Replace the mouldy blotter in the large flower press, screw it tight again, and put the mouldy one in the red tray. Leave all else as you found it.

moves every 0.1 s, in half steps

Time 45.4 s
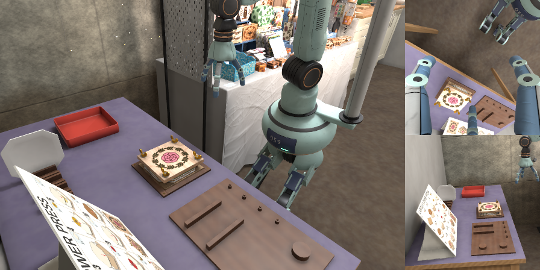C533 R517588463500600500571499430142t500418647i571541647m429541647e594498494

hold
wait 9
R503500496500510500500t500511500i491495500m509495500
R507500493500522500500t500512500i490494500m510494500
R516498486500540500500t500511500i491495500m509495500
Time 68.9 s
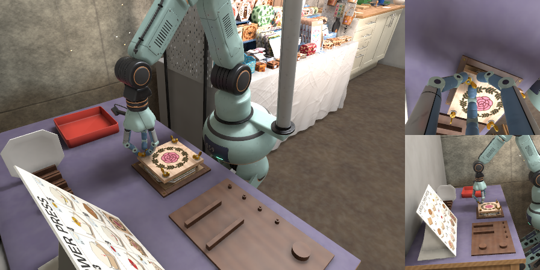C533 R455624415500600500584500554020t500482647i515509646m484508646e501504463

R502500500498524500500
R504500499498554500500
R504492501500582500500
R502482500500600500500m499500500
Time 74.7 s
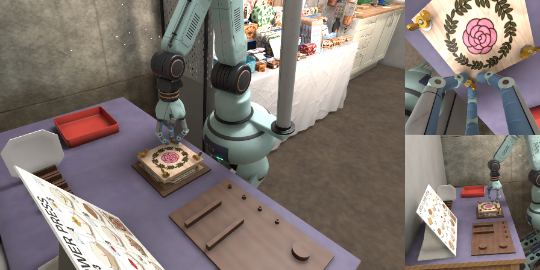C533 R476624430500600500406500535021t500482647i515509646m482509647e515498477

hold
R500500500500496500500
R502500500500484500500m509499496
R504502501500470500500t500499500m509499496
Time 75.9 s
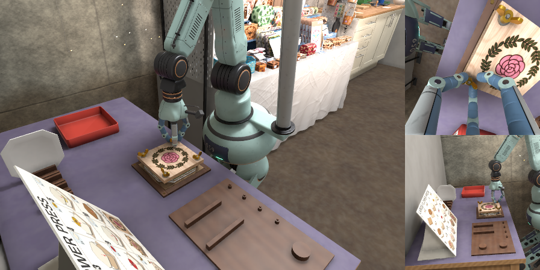C533 R478624430500600500427500432019t500482646i515509646m485510646e516498478

R508500503502386500500
R507500505502386500500m506497497
R505500507500384498500
R505500509500382498500
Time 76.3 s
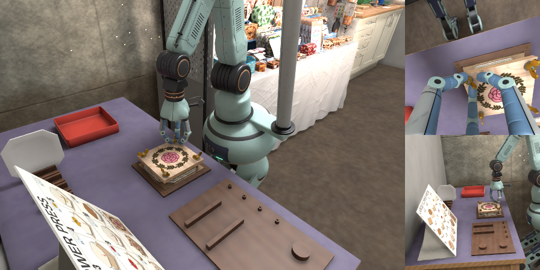C533 R479624431500600500492500400020t500482647i515509646m485509647e517498479

R503500510500380500500
R501500510500382500500
R499500508502382500500
R497500508502382500500
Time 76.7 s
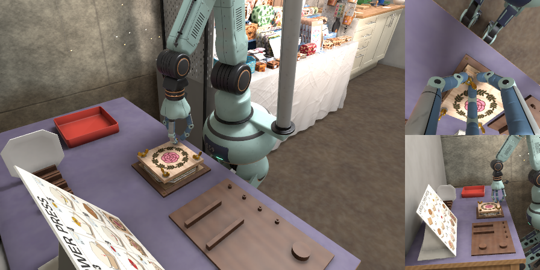C533 R480624433500600500579500438020t500481647i515509646m484509646e518498480

R495500507500382500500m506498498
R493500507500382500500
R491500505500384500500m506499498
R492500503500388500500
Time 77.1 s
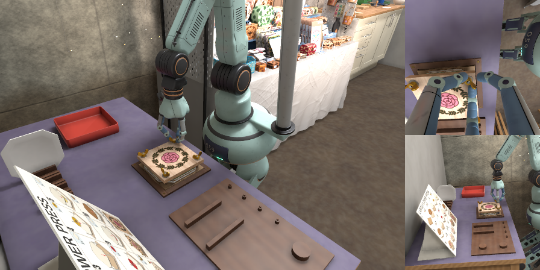C533 R478624434500600500598500520020t500481647i515509646m484508647e518498480

R494500501500420500500t500501500
R498500500500458500500
R500500500500482500500
R500500500
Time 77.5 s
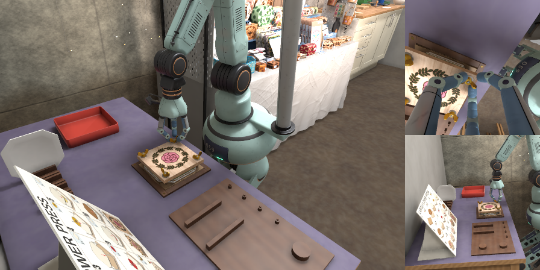C533 R478624435500600500582500557020t500481647i515509646m485508647e518498480

hold
hold
R502500500500530500500m506500498
R504498499500564500500t500502499
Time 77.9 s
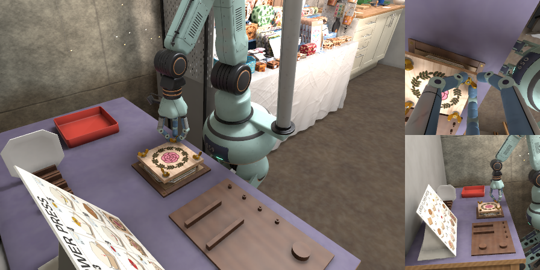C533 R478624435500600500587500549019t500481647i515509646m486509646e518498480

R504490501500588500500m505500498
R502480500500604500500t500500499m502499499
R500476500500612500500t500499500
R498476500500612500500m499499500
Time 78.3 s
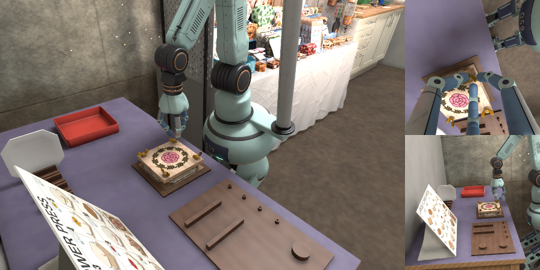C533 R478620434500600500595500468017t500482646i515509646m489508645e520497482

R499486494500612500500m496500501
R500496488500612500500
R497500475500612500500
R495500465500612500500m498501501
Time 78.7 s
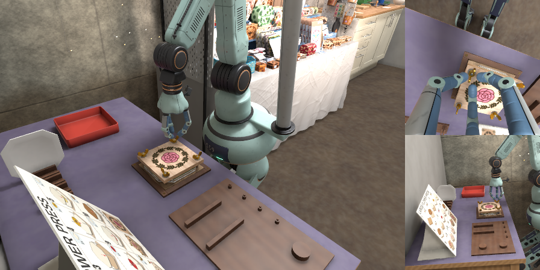C533 R478618431500600500541500409019t500482646i515509646m486508646e520497482

R494500455500614500500
R493500449498614500500
R492500442498614500500
R490500438498612500500
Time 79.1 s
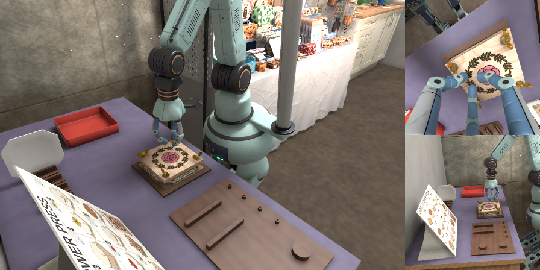C533 R476618421500600500469500405020t500482646i515509646m485509647e514499476

R491500432498614500500
R491500434498612500500
R491500434500612500500
R492500436500612500500
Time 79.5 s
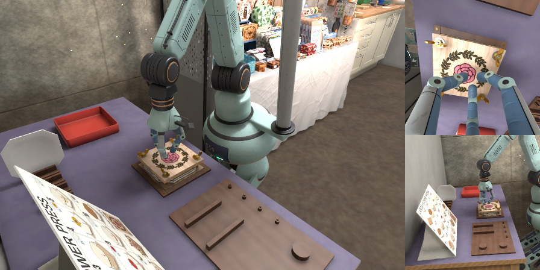C533 R474618406500600501408501461020t500482646i515509646m485509647e508502466

R492500440498612502500
R493498445498614502500
R494500453498614500500
R495500461498614500500
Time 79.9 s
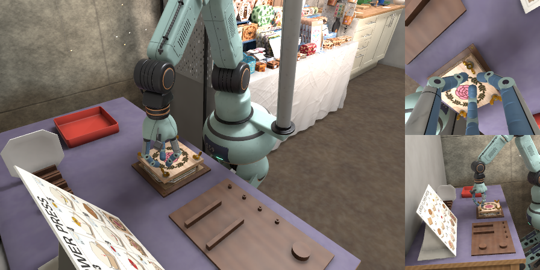C533 R473618394501600501414500551020t500482646i515509646m485509647e505505458

R496500473498612502500
R498500484498606502500
R499500492498566500500
R499500496500524500500
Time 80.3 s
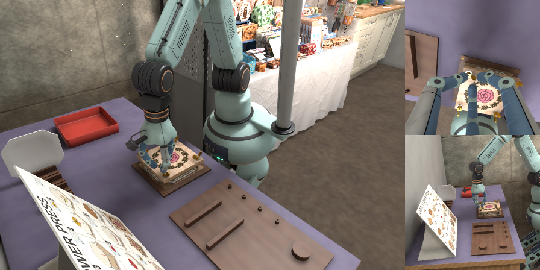C533 R472618390500600500459500591020t500482646i515509646m485509647e504506456

R500500500
hold
hold
hold
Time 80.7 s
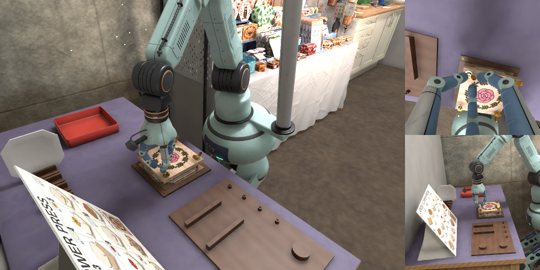C533 R472618390500600500459500591020t500482646i515509646m485509647e504506455

R500512500500502500500
R502522500500506500500
R504524501500508500500
R504520499500500500500
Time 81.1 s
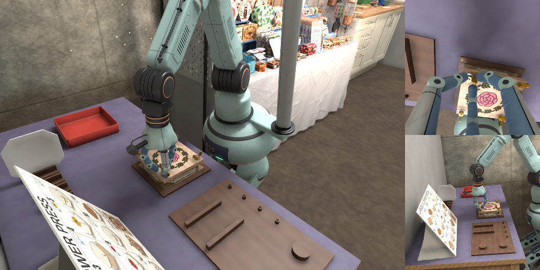C533 R473623390500600500462500592020t500482646i515509646m485509647e503507454

R503512496500470500500
R501506496500440500500
R501502496500444500500
R501502496500464500500
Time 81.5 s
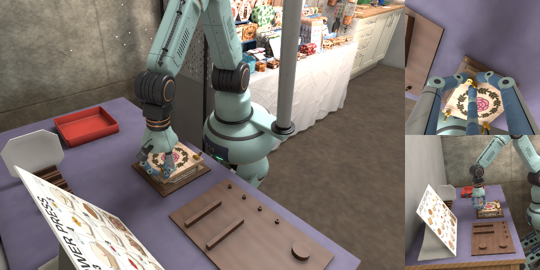C533 R473624389500600500433500574020t500482646i515509646m484509647e503508453

R500500498500476500500
R500500498500482500500
R500500498500482500500t500500501
R500500498500480500500
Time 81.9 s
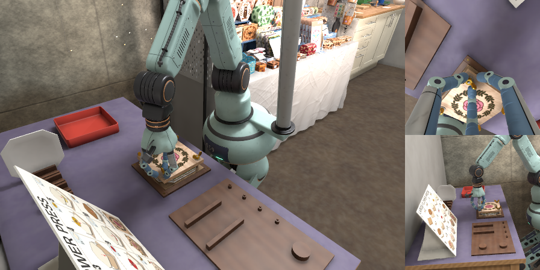C533 R473624389500600500423500563021t500482647i515509646m482509647e503508452

R500500498500480500500m503500499
R500502498500482500500
R502502500500482500500m506500498
R502502500500480500500t500499500m507500498
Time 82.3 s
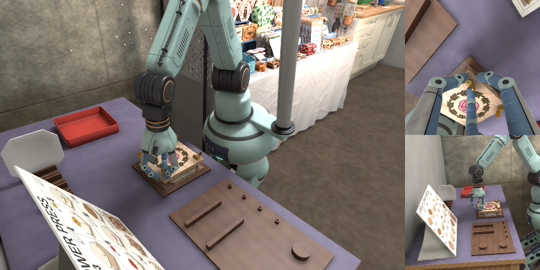C533 R473624388500600500415500552022t500483647i515509646m479508648e503508452

R502502500500480500500m509501498
R502502500500480500500m511501497
R502502500500480500500t500498500m512501497
R502502500500480500500m514500496
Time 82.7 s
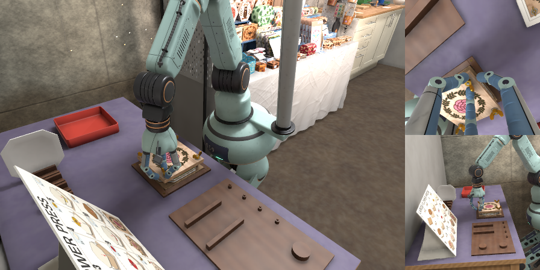C533 R473624388500600500408500540023t500483646i515509646m476507648e503508452

R502502500500480500500m515500496
R504502503500480500500t500497501m517500495
R504500503500480500500m520503495
R504502503500480500500m522503494
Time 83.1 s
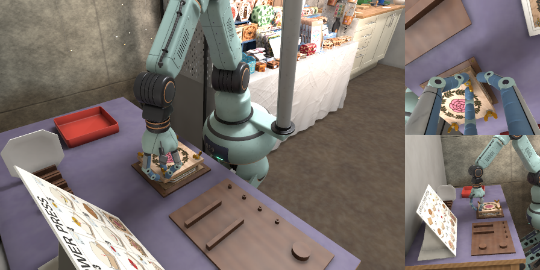C533 R473624387500600500404500528024t500484646i515509646m475506648e503508451

R503502504500486500500t500496501m524503493
Rt500496502m525503493
Rt500495502m524501492
R500500502498496500500m525501492
